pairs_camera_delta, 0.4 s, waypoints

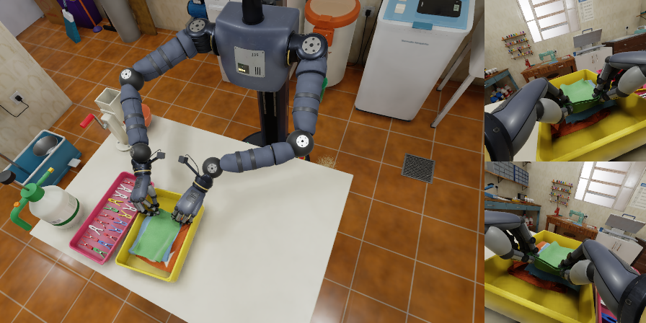R -312 180 1033, 42 82 39, -32 54 -78, 0, tips 12 41 124, 22 51 126, 3 54 127, -13 51 121, -28 53 110. L -232 194 1011, -44 64 63, 32 -54 78, 0, tips 19 -42 124, 22 -56 127, 4 -45 122, -12 -50 121, -29 -53 110. Base. Camera 1879, -12 -53 -84

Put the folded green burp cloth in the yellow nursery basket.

R: position x=+4 y=-14 z=+6 rotation rx=+2.2 ry=+0.4 rz=-0.7 grip=+24 thumb thumb_x=+4 thumb_y=-14 thumb_z=+0 index index_x=-1 index_y=+15 index_z=+0 middle middle_x=+1 middle_y=+13 middle_z=-1 ring ring_x=+0 ring_y=+15 ring_z=+1 little little_x=+0 little_y=+15 little_z=+0 | L: position x=+4 y=-14 z=+5 rotation rx=+2.0 ry=+0.5 rz=-0.7 grip=+25 thumb thumb_x=-4 thumb_y=+16 thumb_z=+1 index index_x=-1 index_y=-11 index_z=-2 middle middle_x=-1 middle_y=-21 middle_z=+3 ring ring_x=-1 ring_y=-16 ring_z=+1 little little_x=+1 little_y=-14 little_z=-1
